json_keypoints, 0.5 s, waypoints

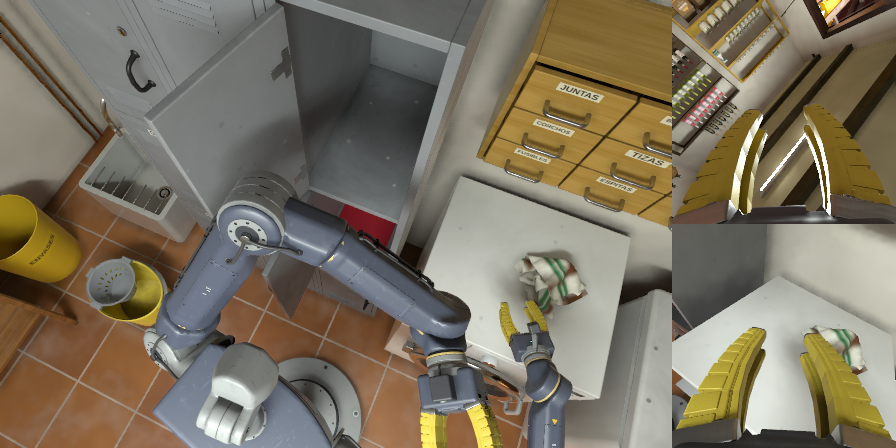R 636 -352 1018, 71 55 -43, 65 -75 11, 47. L 162 -327 1523, -75 -65 12, 59 -59 56, 51. Camera 131 -128 2229, 31 25 -92, 60 -80 -1
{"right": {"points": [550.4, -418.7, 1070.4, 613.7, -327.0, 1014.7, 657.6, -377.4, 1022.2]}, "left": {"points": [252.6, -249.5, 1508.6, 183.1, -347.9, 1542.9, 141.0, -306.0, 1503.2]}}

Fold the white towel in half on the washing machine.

{"right": {"points": [598.3, -524.2, 989.2, 680.2, -459.1, 921.9, 710.8, -515.5, 936.7]}, "left": {"points": [298.6, -235.3, 1370.5, 289.5, -356.7, 1398.9, 228.2, -338.6, 1370.2]}}
